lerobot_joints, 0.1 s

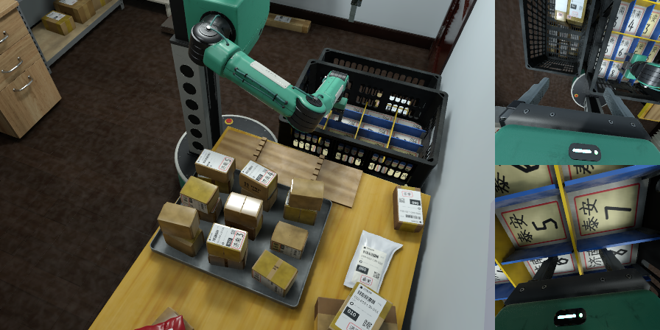R joints 76 14 -109 96 -107 70 -2, 486 19 693, 0 0 -100, -100 1 0, 81. L joints 83 58 -60 122 99 -112 64, 465 285 1046, 0 0 -100, -1 -100 0, 110. Torso joints 572. Base. Camera 628 -1222 1916, -24 57 -79, 92 38 0
{"right_j1.pos": 76.3, "right_j2.pos": 13.9, "right_j3.pos": -108.6, "right_j4.pos": 96.4, "right_j5.pos": -106.7, "right_j6.pos": 70.4, "right_j7.pos": -1.8, "right_grip.pos": 74, "left_j1.pos": 82.6, "left_j2.pos": 58.4, "left_j3.pos": -59.9, "left_j4.pos": 121.8, "left_j5.pos": 99.1, "left_j6.pos": -112.3, "left_j7.pos": 63.6, "left_grip.pos": 100, "t1.pos": 572.3, "forward.pos": 0.0, "left.pos": 0.0, "turn_left.pos": 0.0}

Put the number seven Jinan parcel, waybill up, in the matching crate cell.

{"right_j1.pos": 76.7, "right_j2.pos": 14.0, "right_j3.pos": -108.4, "right_j4.pos": 96.9, "right_j5.pos": -106.4, "right_j6.pos": 70.8, "right_j7.pos": -1.7, "right_grip.pos": 74, "left_j1.pos": 82.5, "left_j2.pos": 58.4, "left_j3.pos": -59.9, "left_j4.pos": 121.8, "left_j5.pos": 99.1, "left_j6.pos": -112.3, "left_j7.pos": 63.6, "left_grip.pos": 100, "t1.pos": 572.4, "forward.pos": 0.0, "left.pos": 0.0, "turn_left.pos": 0.0}
